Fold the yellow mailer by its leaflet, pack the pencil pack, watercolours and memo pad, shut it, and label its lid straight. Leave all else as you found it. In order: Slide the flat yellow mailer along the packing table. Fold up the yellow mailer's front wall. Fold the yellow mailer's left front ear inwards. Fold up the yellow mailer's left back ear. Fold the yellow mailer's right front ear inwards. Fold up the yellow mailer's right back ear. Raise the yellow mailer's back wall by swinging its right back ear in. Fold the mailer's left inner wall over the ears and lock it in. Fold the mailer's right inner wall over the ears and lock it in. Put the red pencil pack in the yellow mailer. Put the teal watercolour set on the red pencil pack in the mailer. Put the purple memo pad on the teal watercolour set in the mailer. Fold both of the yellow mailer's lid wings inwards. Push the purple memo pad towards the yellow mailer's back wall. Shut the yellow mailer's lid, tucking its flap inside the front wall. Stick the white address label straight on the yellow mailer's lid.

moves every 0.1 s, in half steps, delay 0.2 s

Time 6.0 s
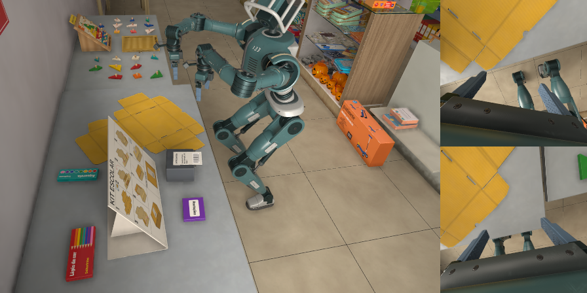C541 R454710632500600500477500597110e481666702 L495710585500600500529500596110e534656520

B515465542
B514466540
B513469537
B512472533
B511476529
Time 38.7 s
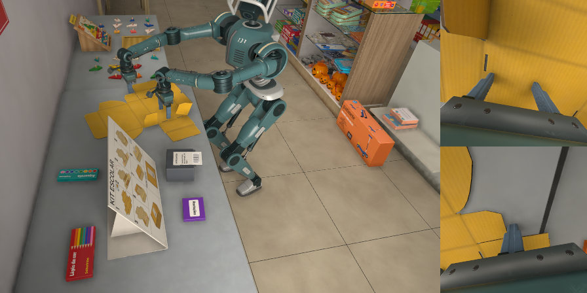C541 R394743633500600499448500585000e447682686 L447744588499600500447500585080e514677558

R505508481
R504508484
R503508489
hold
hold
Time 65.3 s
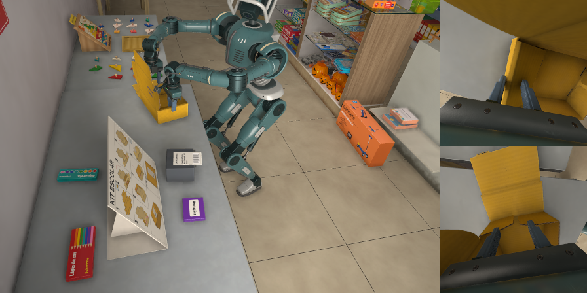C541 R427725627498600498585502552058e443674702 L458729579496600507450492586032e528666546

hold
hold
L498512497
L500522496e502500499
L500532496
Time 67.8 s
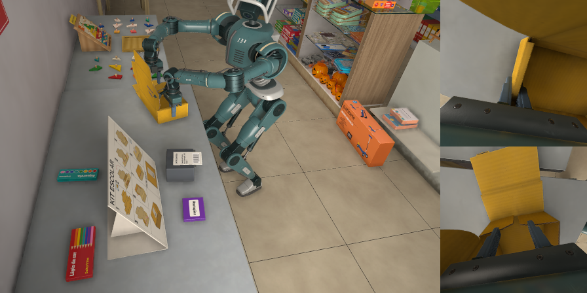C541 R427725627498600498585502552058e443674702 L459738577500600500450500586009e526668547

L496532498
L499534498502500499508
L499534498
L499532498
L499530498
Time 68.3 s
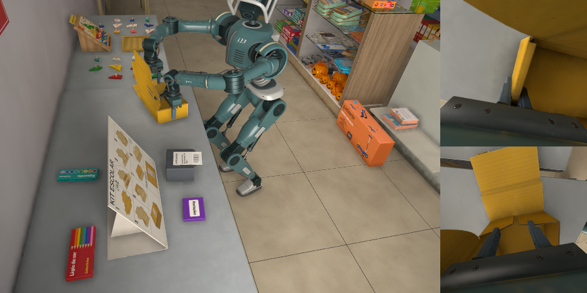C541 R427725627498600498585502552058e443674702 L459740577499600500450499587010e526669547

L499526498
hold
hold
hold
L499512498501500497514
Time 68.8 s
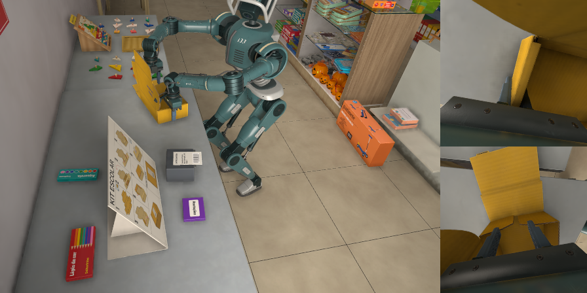C541 R427725627499600498585502552058e443674702 L459743577499600500450500587010e525671547

L499508498
L497504502
L494498506
L494482506
L496462500
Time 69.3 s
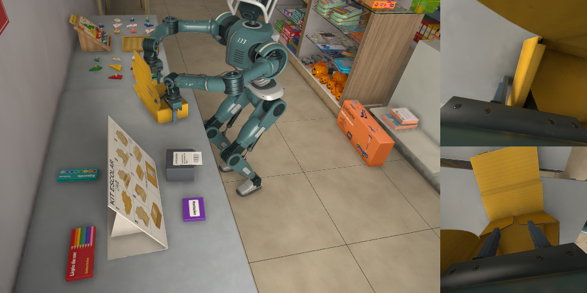C541 R427725627499600499585502552058e443674702 L460744577500600500450500586024e526671547

L497436499e506460499
L497418499500500500500
L496424500
L497446499
L497474499
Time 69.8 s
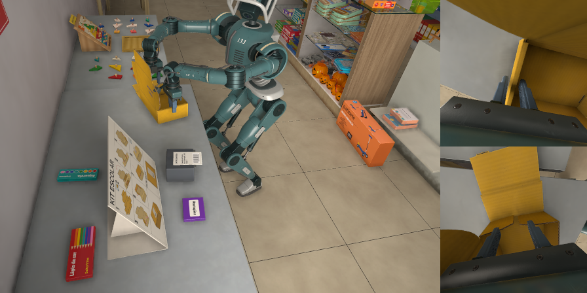C541 R427725627499600499585502552058e443674702 L459728577500600500450500586024e527664547

hold
hold
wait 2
L496504498500500500476
hold
hold
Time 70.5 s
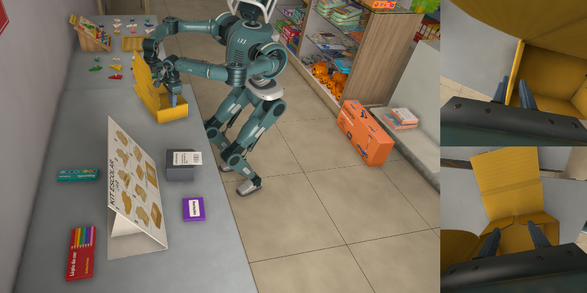C541 R427725627499600499585502552058e443674702 L459723577500600500450500586024e527661547

L497504499
hold
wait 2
L496506498
L498508497
L498512497
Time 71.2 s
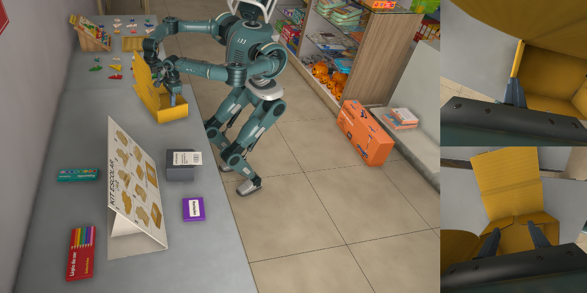C541 R427725627499600499585502552058e443674702 L459723577499600500450500586000e527661547

L497516499
L496522500
L496524500
L496530500
L496538500
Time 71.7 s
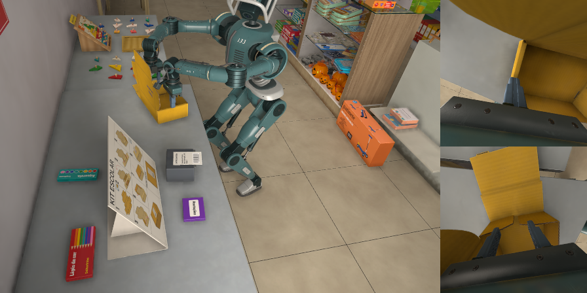C541 R427725627499600499585502552058e443674702 L459725577499600500450500586000e527662547

L496542500
L497544499
hold
hold
hold
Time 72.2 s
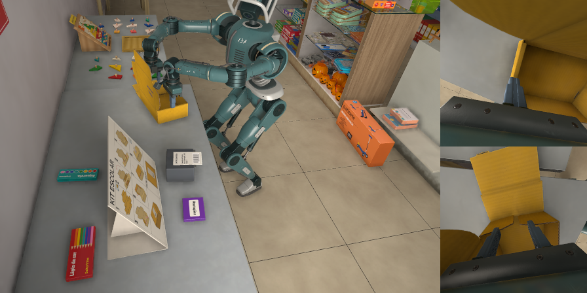C541 R427725627499600498585502552058e443674702 L459725577499600500450500587000e527663547

R499524503503500498460 L497540499
R500510504503498498460 L497538499
R499492514502488496460 L497536499
R494474526501476497460
R489478545500456500461
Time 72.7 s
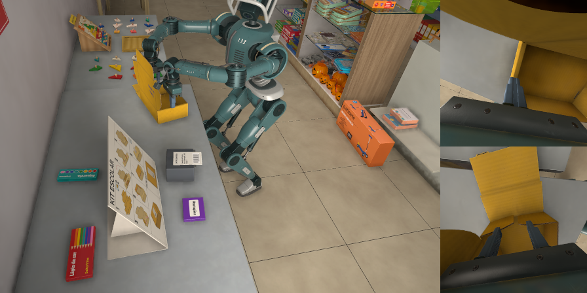C541 R427726628499600499585501552048e443674702 L459725577499600500450500586000e527663547

R483498563500436500500
R474512566502426499500
R469520557501422497500
R465524551501422497500
R463524547502422499500
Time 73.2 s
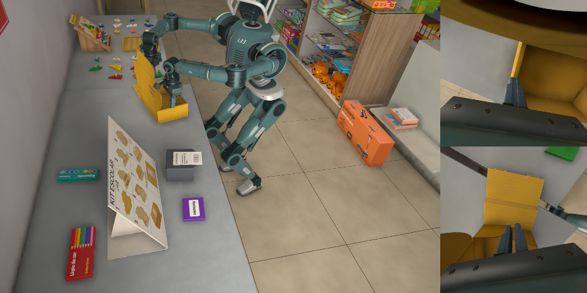C541 R424722641499600500553501584003e443673714 L459725577500600500450500586000e527663547

R460524546500422500500
R459526545499422498500
R461530544501426497500e506502527
R463534544502434499500
R467546542500454500500
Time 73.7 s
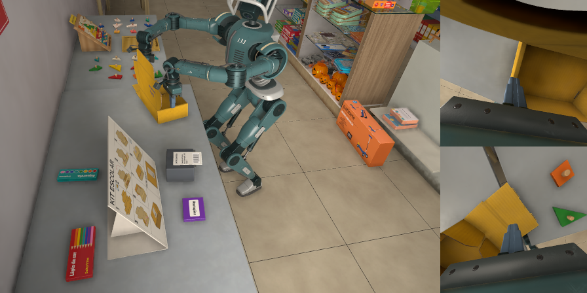C541 R414728654500600499484501599000e444675724 L459725577500600500450500586000e527663547

R473560537500474500500
R483558522
R492548509
R497534502
R496524498
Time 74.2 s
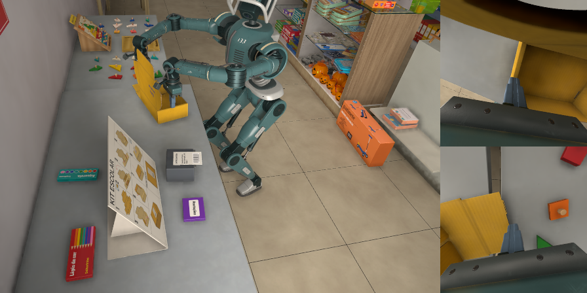C541 R407740664500600499450500586000e445679729 L459725577500600500450500586000e527663547

R498514497
hold
hold
hold
R497502495 L499536498
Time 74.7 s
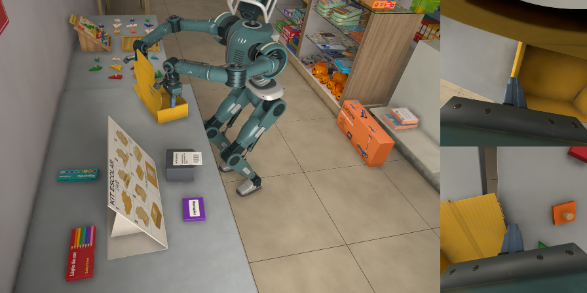C541 R407744664500600500450500587000e446681729 L459725577500600500450500586000e527663547

R496502493502498499500
R498504492
R500504493 L500536500
hold
hold
R499502494
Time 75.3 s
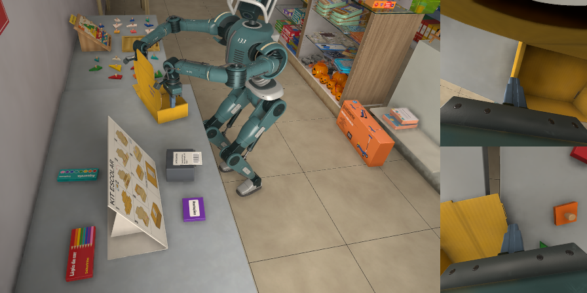C541 R407744663500600500449500586000e445681727 L459725577499600500450500586000e527663547

R502502492
hold
hold
R500498493494500497500
R500492493489500493500
R500486493480498489500
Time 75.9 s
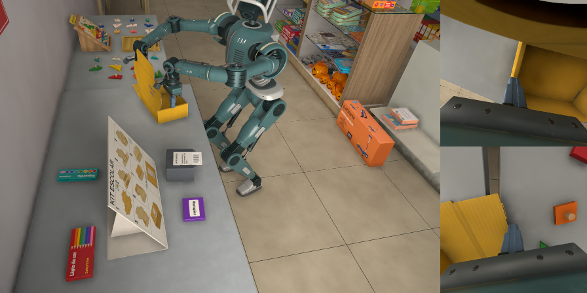C541 R407744663499600501450499586000e445681727 L459725577499600500450500586000e527663547

R502482492472498484500
R503480489468500481500
R505482488467500480500
R505482488466500481500
R504482486466500481500
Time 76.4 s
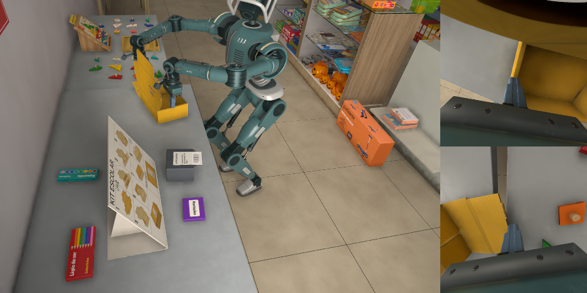C541 R407739662512597479451524584000e447682732 L459725577499600500450500587000e527663547

R505480485468500481500
R506476483471500482500
R510466478476500486500
R513458471483500491500
R517450465
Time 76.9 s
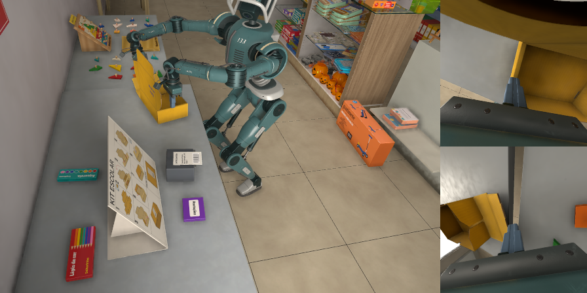C541 R409732660527585454457553573000e449685737 L459725577499600500450500587000e527663547

R518446459496500498500
R521448453496500498500
R524456449
R527468443505500501500e490480475
R529482442516500507500e486476464
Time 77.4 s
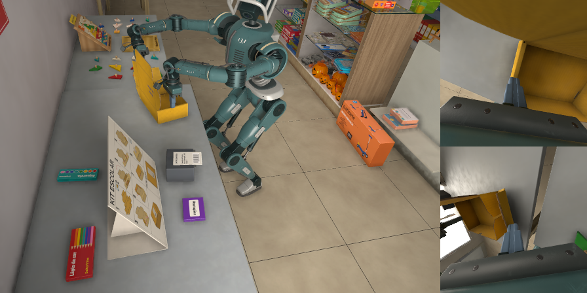C541 R414718650529580448459559569000e448682736 L459725577499600500450500587000e527663547

R527494443527500514500e483470450
R524504447537500520500e482464437
R520504454544500523500
R517506462544500523500
R512506472534500519500
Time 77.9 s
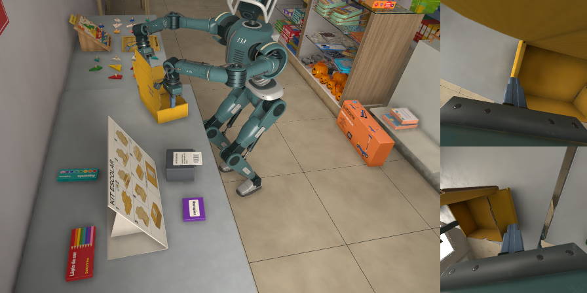C541 R423715637518593468453537580000e444675724 L459725577499600500450500587000e527663547

R505506481524500514500
R498504489513500506500
R497504495
hold
hold
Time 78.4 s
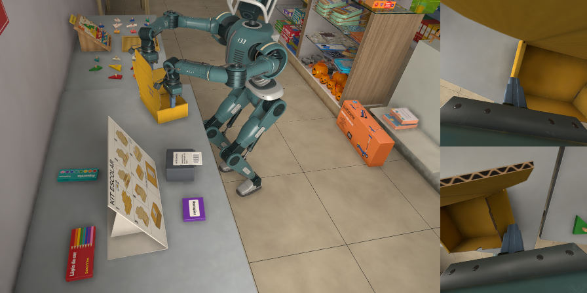C541 R425715632505599491450510586000e443668709 L459725577499600500450500587000e527663547

R497504499505500501532
R497504499510500506500
R500508493513500506500
R504512486510500506500
R509520479506500503500
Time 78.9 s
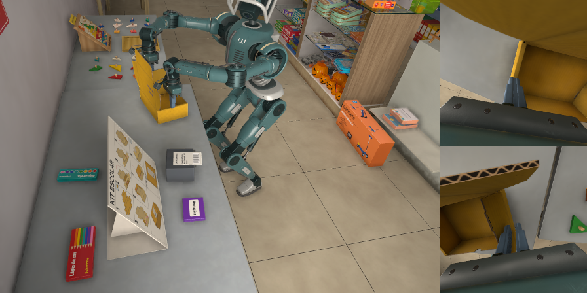C541 R425715632502600495450505586015e443667707 L459725577499600500450500586000e527663547

R512526472
R510536473
R507542480
R502546487
R499548494502500499500
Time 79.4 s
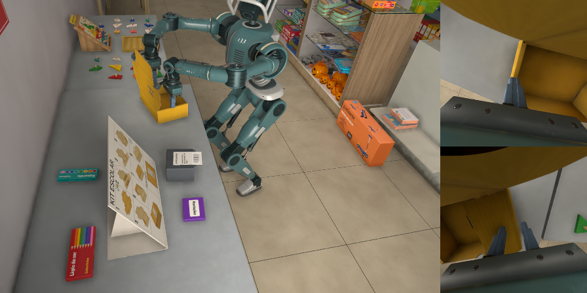C541 R428720627499600499450500586032e443668701 L459725577499600500450500586000e527663547

R497548499503500501500
R497550502505500501500
R496554505509500504500
R493554504512500505500
R495544503512500505500
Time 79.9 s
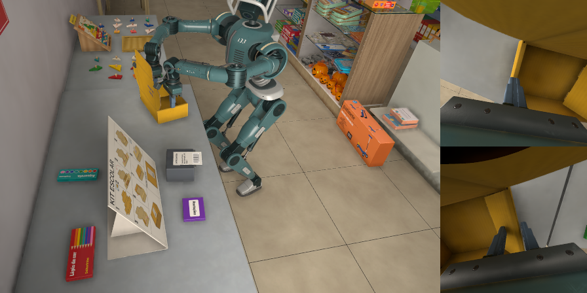C541 R429730626498600501450498586032e443673699 L459725577499600500450500586000e527663547

R495532503509500504500
R497518502505500501500
hold
hold
R493508504499500498468
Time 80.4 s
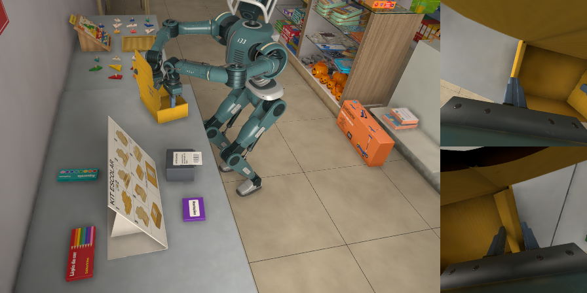C541 R429737626495600508449490586033e444675696 L459725577499600500450499586000e527663547

R494508506496500498500
R492508507495500496500
R492508507495500496500
R495508503498500497500 L500536500
R498508501499500498500
hold
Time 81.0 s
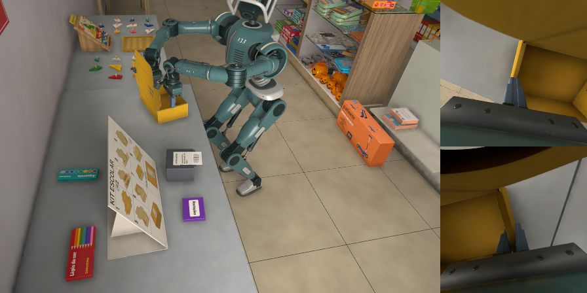C541 R428737627499600500449499586009e443676700 L459725577499600500450500586000e527663547

hold
R497510499500500500508
R497512499
R497516499
R499522498
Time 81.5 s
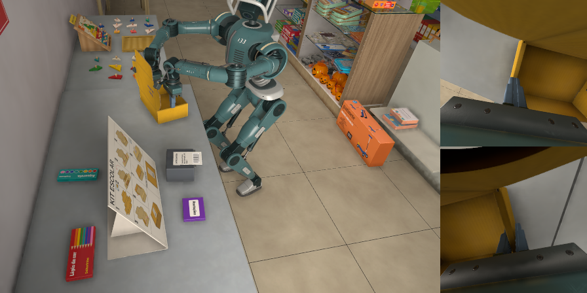C541 R428737627500600499449500586009e443676701 L459725577499600500450500586000e527663547

R499528498
R499534498502500499508
R498540501
R500534500
R500532500
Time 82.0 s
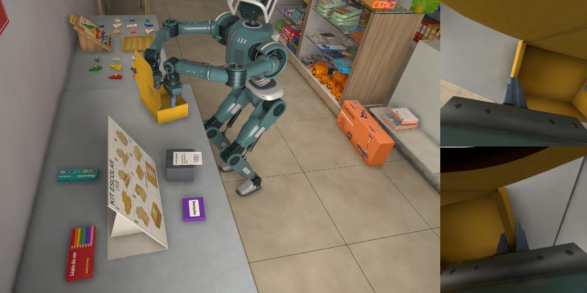C541 R428739627499600500449500586010e443677701 L459725577499600500450500586000e527663547

R500528500
R500524500
hold
hold
hold
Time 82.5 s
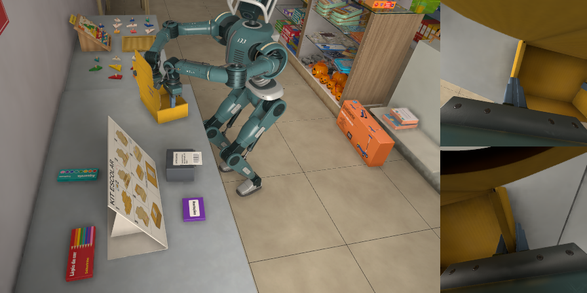C541 R428741627499600500449500586010e443679701 L459725577499600500450500586000e527663547

R499514498501500497514
R499512498
R497500499
R499490498
R496478498
R496464498
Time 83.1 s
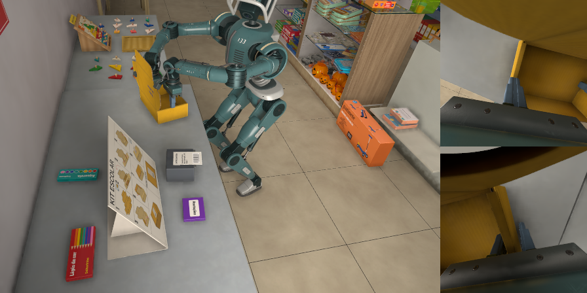C541 R428742627500600500449500586024e443679700 L459725577499600500450500586000e527663547

R497438499
R497420499
R496426498
R496448498
R496476498
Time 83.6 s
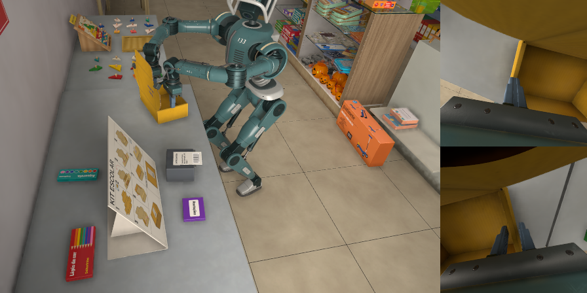C541 R428728627500600500449500586024e443673701 L459725577499600500450500586000e527663547

R497496499
R497504499500500500500
hold
R496504498500500500476
hold
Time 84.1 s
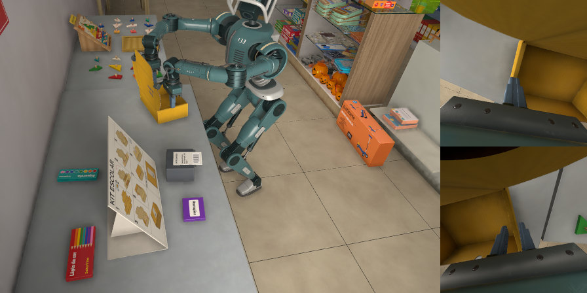C541 R428721627500600500449500586024e443669701 L459725577499600500450500586000e527663547

hold
hold
hold
R497504499
hold
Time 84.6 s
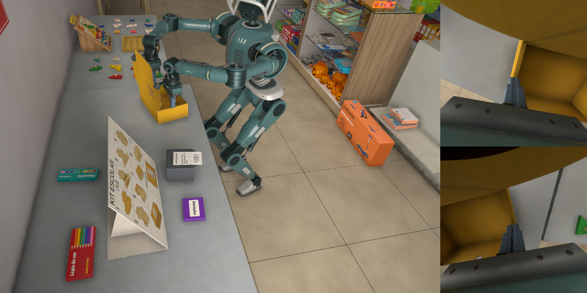C541 R428721627500600500449500586000e443669701 L459725577499600500450500586000e527663547

R497506499
R497508499
R496510500
R496514500
R496518498
R498522497
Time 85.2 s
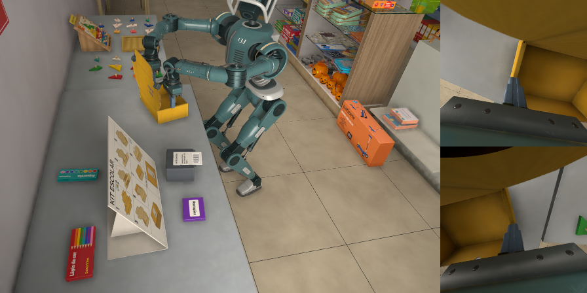C541 R428722628500600500449500586000e443670702 L459725577499600500450500586000e527663547

R498526497
R498532497
R499536498
R499538498
R499540498
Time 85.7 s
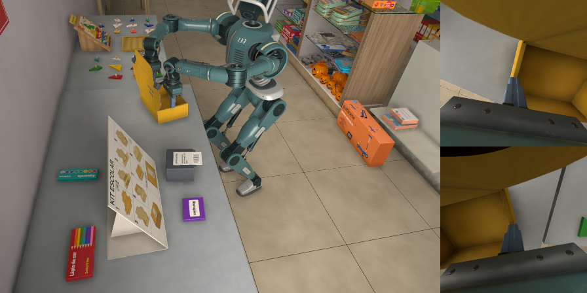C541 R428724627499600499449500586000e443671702 L459725577499600500450499586000e527663547

hold
hold
hold
R499524498 L500524500
R499508498 L503510501
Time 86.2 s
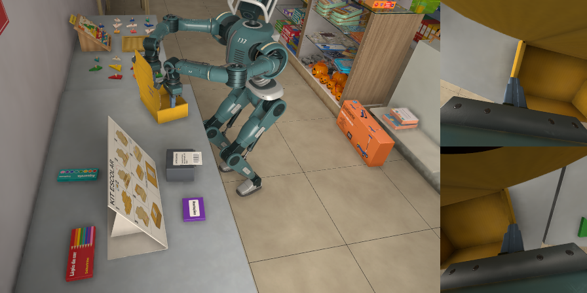C541 R428724627499600499449500586000e443671702 L459725577498600500450499586000e527663547

R501476502500504500500 L512490505
R505440509495508503500e500464521 L525470511e515474494
R512412516490514506500 L537458520
R517404522487518510500 L545466525
R520406526487520510500 L539482519
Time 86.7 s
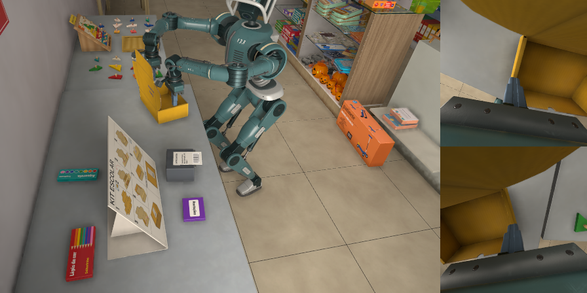C541 R428716629498600497453501588000e443668703 L463721578500600500450500586000e529660546

R521406527485522511500 L529492513
R521408527485522511500 L516498507
R519408528485522511500 L505500504
R519408528484522509500
R522406529484522509500
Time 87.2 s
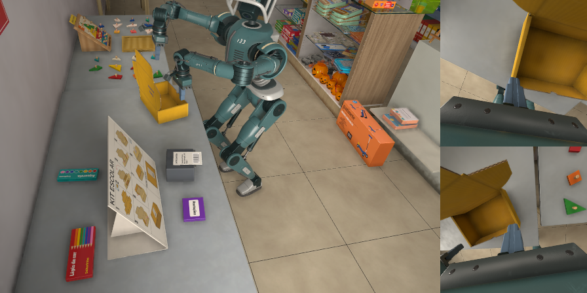C541 R434690636487598485470510595000e445657716 L470717583500600500450500586000e534657543

R522406529487522510500e520456530
R521408527487522510500
R520416526487520510500
R517424522487518510500
R513442518490514506500
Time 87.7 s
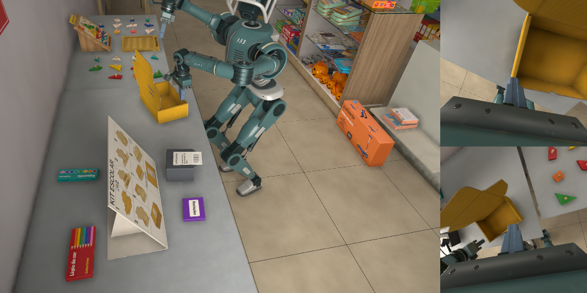C541 R439665644474594476489522597000e449646725 L470717583500600500450500586000e534657543

R507462512493510504500
R501484506
R500496500
hold
hold
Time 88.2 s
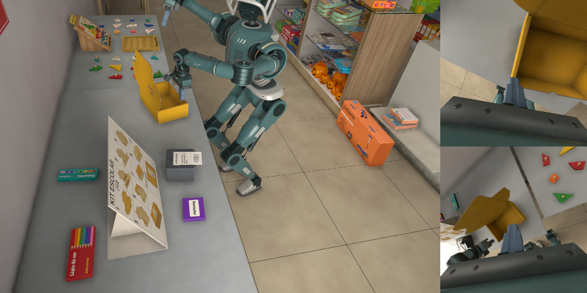C541 R442653647468591472497528596000e452641728 L470717583500600500450500586000e534657543

hold
hold
R501500502 L503500501
R501498502
R501498502
L500500500
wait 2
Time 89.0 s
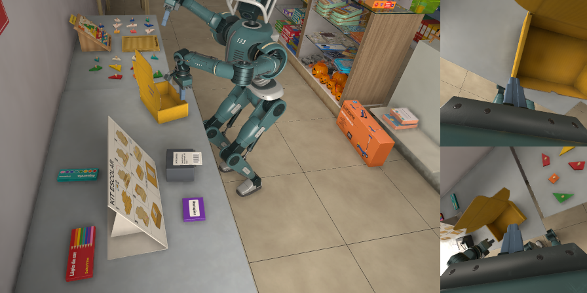C541 R442653647468591472497528596000e452641728 L471717583500600500450500586000e534657543

B501501501
L500500500 B503504504
B506509507
R501500497 B509515511
B512520515
B515524519
B517528522
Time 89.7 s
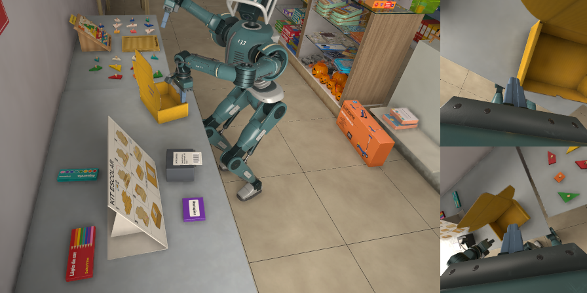C541 R442653639468590472494528596000e451641722 L472717575500600500448500585000e536657539

B519532525
B520534527
B521536528
B522537529
B522538529
